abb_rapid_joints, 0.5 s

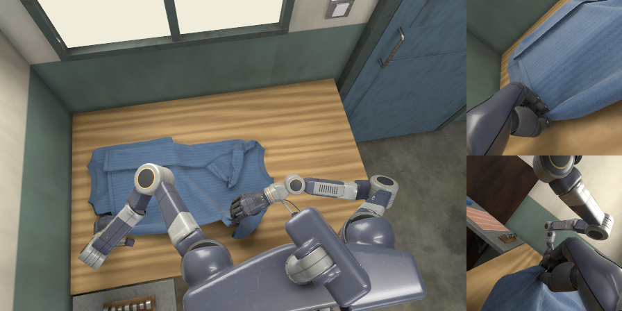R joints 46 54 -107 114 114 -34 -67, 246 100 139, -15 62 -77, -18 75 64, 0, tips 13 44 124, 22 54 127, 3 46 124, -12 47 122, -28 48 109. L joints 27 84 114 92 -52 -88 -129, 303 540 28, -1 0 -100, -100 0 1, 0, tips 14 -40 125, 19 -55 126, 4 -56 126, -12 -48 122, -28 -50 109. Torso joints 518. Base. Camera 0 174 1314, 38 -8 -92, -17 -98 2
T_ROB_R: MoveAbsJ [46.1,54.2,-107.0,114.1,114.0,-33.6,-66.8], vmax, fine, tool0;
T_ROB_R: g_MoveTo 0.0;
T_ROB_R: Set_thumb [12.7,44.0,123.6];
T_ROB_R: Set_index [21.8,54.2,126.8];
T_ROB_R: Set_middle [2.7,46.1,123.5];
T_ROB_R: Set_ring [-12.4,47.2,121.8];
T_ROB_R: Set_little [-27.5,48.4,108.7];
T_ROB_L: MoveAbsJ [27.4,83.8,113.9,92.2,-51.9,-88.5,-129.2], vmax, fine, tool0;
T_ROB_L: g_MoveTo 0.2;
T_ROB_L: Set_thumb [13.9,-40.4,124.8];
T_ROB_L: Set_index [19.0,-55.4,125.9];
T_ROB_L: Set_middle [3.9,-55.8,125.8];
T_ROB_L: Set_ring [-12.4,-48.3,121.6];
T_ROB_L: Set_little [-27.5,-50.1,109.5];
Set_torso [518.4];
Set_base [0.0,0.0,0.0];

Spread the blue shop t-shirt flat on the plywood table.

T_ROB_R: MoveAbsJ [43.5,59.1,-101.8,113.2,115.6,-33.0,-61.3], vmax, fine, tool0;
T_ROB_R: Set_thumb [20.1,78.9,103.7];
T_ROB_R: Set_index [18.4,28.8,114.5];
T_ROB_R: Set_middle [5.0,38.3,119.0];
T_ROB_L: MoveAbsJ [28.1,87.0,110.9,91.1,-55.3,-89.7,-126.2], vmax, fine, tool0;
T_ROB_L: g_MoveTo 0.0;
T_ROB_L: Set_thumb [20.3,-79.1,103.3];
T_ROB_L: Set_index [19.2,-33.6,116.2];
T_ROB_L: Set_middle [4.7,-44.3,120.5];
T_ROB_L: Set_ring [-12.3,-48.7,121.4];
T_ROB_L: Set_little [-27.0,-50.8,108.8];
Set_torso [519.8];
Set_base [0.0,-0.3,0.0];
